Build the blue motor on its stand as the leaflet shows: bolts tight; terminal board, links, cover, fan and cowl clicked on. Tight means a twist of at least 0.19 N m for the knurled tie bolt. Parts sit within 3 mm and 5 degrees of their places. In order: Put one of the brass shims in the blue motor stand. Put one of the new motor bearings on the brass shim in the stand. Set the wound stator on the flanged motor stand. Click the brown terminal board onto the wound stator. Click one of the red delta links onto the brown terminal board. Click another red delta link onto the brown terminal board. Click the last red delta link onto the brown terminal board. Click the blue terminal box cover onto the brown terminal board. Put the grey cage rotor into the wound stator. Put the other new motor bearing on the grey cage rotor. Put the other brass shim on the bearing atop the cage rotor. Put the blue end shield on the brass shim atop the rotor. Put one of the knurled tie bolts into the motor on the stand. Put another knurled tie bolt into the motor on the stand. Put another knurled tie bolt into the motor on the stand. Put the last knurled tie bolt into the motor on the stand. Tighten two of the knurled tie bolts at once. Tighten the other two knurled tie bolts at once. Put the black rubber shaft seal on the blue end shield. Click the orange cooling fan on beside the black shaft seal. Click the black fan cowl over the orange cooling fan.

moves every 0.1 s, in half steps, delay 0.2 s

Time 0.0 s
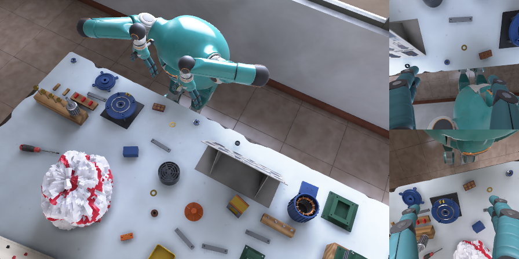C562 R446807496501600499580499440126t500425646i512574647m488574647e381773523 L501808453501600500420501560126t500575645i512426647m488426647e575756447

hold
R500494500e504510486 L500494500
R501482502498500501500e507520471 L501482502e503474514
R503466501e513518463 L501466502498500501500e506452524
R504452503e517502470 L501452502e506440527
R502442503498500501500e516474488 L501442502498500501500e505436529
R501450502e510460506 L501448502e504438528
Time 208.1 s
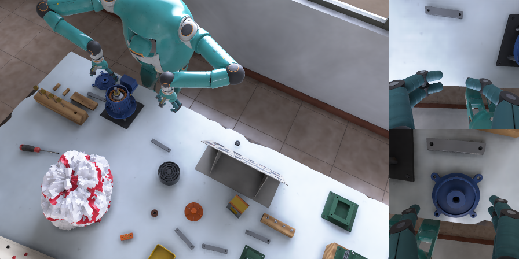C562 R380865521500600500404500528126t500425645i512574646m488574647e321783560 L479842459500600500411500546037t500528630i512473631m488474631e552769459

R496536500500506500500
R498534501
R500528500
R500520500
R500510500
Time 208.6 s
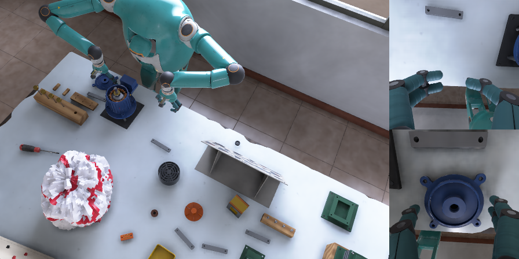C562 R379874520499600500406499534126t500425645i512574646m488574647e322789560 L479842459500600500411500546037t500528630i512473631m488474631e552769459

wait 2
Rt500504500i500496500m500496500
Rt500512500i500488500m500488500
Rt500512500i500488500m500488500
Rt500510500i500489500m500489500
Rt500508502i500497501m500497501
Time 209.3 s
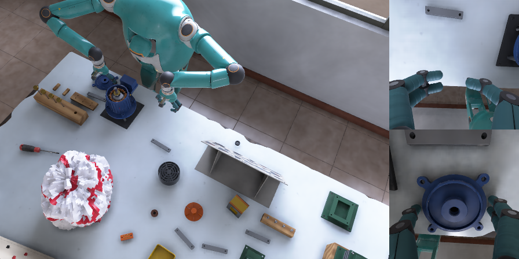C562 R379876520499600500406499534123t500429646i512569647m488569647e322791560 L479842459500600500411500546037t500528630i512473631m488474631e552769459

Rt500523505i500483504m500483504
Rt500541503i500469504m500470504
Rt500546500i500464502m500464502
R500502500t500548498i500462500m500462500
Rt500548497
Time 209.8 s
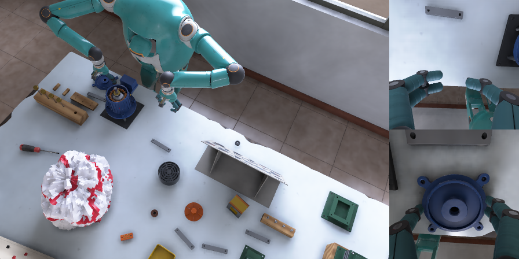C562 R379875520500600500406499534112t500435647i512564647m488564647e322791560 L479842459500600500411500546037t500528630i512473631m488474631e552769459

Ri500462500
R499502498500502500500
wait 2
R500502500
Lm500499500
Lt500505505i500494505m500494505
Lt500518514i500480514m500480514
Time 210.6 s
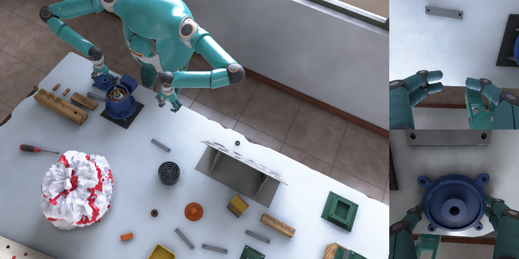C562 R379875520500600500406500535111t500435646i512563647m488563647e322791560 L479842459500600500411500546037t500528630i512473631m488474631e552769459

Lt500533516i500463516m500463516
Lt500537511i500460510m500460510
Lt500527504
Lt500518499i500486499m500486499
hold
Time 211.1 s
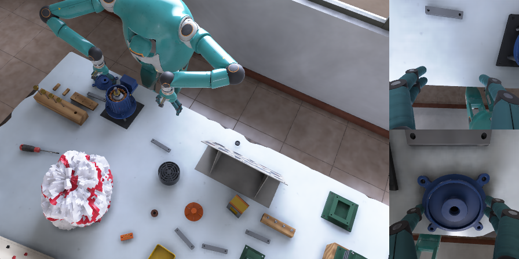C562 R379875520500600500406500535111t500435646i512563647m488563647e322791560 L479842459500600500411500546119t500567647i512430647m488430647e552769459

hold
R500492500 Lt500496500i500505500m500505500
R500478500 Lt500488500i500512500m500512500
R501456497 Lt500488500i500512500m500512500
R501434497500502500500 Lt500490499i500511499m500511499
